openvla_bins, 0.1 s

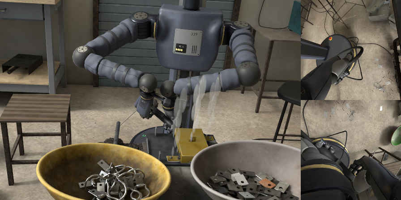R 14 42 1542, 36 7 93, -56 82 15, 26, tips 15 28 123, 21 69 126, 4 69 125, -12 63 122, -28 65 109. L 72 161 1475, -41 90 10, -65 -22 -73, 0, tips 63 -97 79, 22 -41 63, 5 -45 82, -12 -35 72, -29 -47 77. Base. Camera 1296, 6 -91 -42

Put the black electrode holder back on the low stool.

128 128 128 128 128 128 24 128 128 128 128 126 127 128 127 128 128 125 127 128 127 128 128 128 128 128 128 128 0 128 128 128 129 116 137 128 117 134 128 117 135 127 122 132 128 128 128
